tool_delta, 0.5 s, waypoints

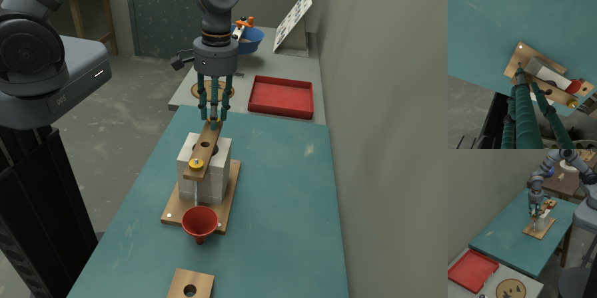R -5 445 669, 0 100 0, 87 0 -49, 43. Base. Camera 628, 3 63 77, 100 -5 0

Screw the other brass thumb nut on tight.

R500500502500500452476 B500499500
